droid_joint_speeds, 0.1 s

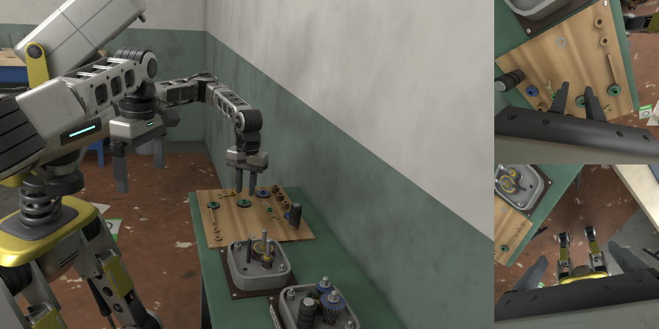R joints 114 24 -80 116 -61 96 -83, 289 -37 288, 0 0 -100, 0 -100 0, 110. L joints 94 75 -99 117 -92 84 -51, 372 327 104, 1 -1 -100, -100 5 -1, 29. Torso joints 390. Base. Camera 719 -609 621, -32 86 -40, 93 37 5

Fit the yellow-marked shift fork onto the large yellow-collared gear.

[0.00, -0.01, 0.00, 0.00, 0.00, 0.00, 0.00, 0.00, -0.28, 0.75, -0.13, 0.10, -0.27, -0.31, -1.48, 0.74, 0.000, 0.000, 0.000, 0.00]
